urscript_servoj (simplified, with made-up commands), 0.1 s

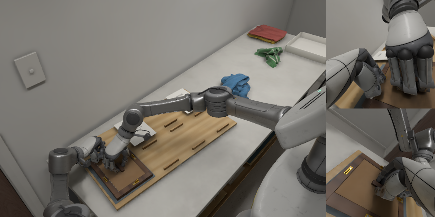R joints 71 22 -70 58 -79 54 134, 654 102 787, 0 -1 -100, 10 100 -1, 16, tips 16 34 133, 24 65 134, 6 67 134, -11 70 132. L joints 66 40 -86 49 -15 48 103, 746 99 789, -12 -45 -88, -50 80 -34, 0, tips 22 -46 87, 20 -43 131, 7 -47 80, -11 -44 71. Torso joints 622. Base. Camera 39 442 1677, 54 -53 -65, -71 -70 -2
right: servoj([1.2466, 0.3844, -1.2148, 1.0087, -1.3757, 0.9422, 2.3345])
right: rq_move(216)
right: set_thumb([0.016, 0.034, 0.133])
right: set_index([0.024, 0.065, 0.134])
right: set_middle([0.006, 0.067, 0.134])
right: set_ring([-0.011, 0.070, 0.132])
left: servoj([1.1472, 0.6959, -1.5000, 0.8589, -0.2694, 0.8413, 1.7980])
left: rq_move(255)
left: set_thumb([0.022, -0.046, 0.087])
left: set_index([0.020, -0.043, 0.131])
left: set_middle([0.007, -0.047, 0.080])
left: set_ring([-0.011, -0.044, 0.071])
set_torso([0.622])
set_base([0.000, 0.000, 0.0000])

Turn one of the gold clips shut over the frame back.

right: servoj([1.2221, 0.3735, -1.2169, 0.9922, -1.3783, 0.9255, 2.3055])
right: rq_move(215)
right: set_thumb([0.016, 0.036, 0.133])
right: set_index([0.025, 0.068, 0.135])
right: set_middle([0.006, 0.069, 0.135])
left: servoj([1.1446, 0.7142, -1.4967, 0.8674, -0.2684, 0.8552, 1.7955])
left: set_thumb([0.023, -0.048, 0.087])
left: set_index([0.019, -0.052, 0.135])
left: set_middle([0.007, -0.047, 0.081])
left: set_ring([-0.011, -0.043, 0.071])
set_torso([0.620])
set_base([0.000, 0.000, -0.0004])
